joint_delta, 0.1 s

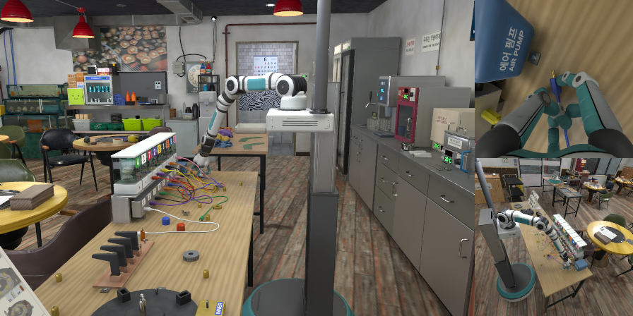R joints 38 83 66 30 6 144, 629 -422 840, 37 -22 -90, -78 45 -43, 39, tips 0 28 100, 19 -6 147, 16 22 108, -16 22 108, -20 -6 147. Torso joints 919. Base. Camera 93 1765 1418, 12 -97 -21, -99 -12 -1

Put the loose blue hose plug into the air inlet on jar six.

R506495511692502282499t500500499i500500499m500500501r500500500l501499499 B500500500
